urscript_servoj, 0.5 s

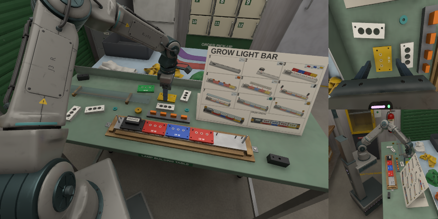R joints 25 50 -46 92 42 56 46, 378 -462 36, 1 0 -100, -74 67 -1, 72. Torso joints 495. Base. Camera -132 -162 509, 62 -35 -71, -48 -88 1
servoj([0.4428, 0.8745, -0.8081, 1.6040, 0.7341, 0.9832, 0.8104])
rq_move(88)
set_torso([0.495])
set_base([0.000, 0.000, 0.0000])

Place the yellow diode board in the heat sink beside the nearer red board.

servoj([0.4587, 0.9079, -0.7811, 1.6067, 0.7570, 0.9460, 0.7972])
set_base([0.000, 0.000, -0.0001])
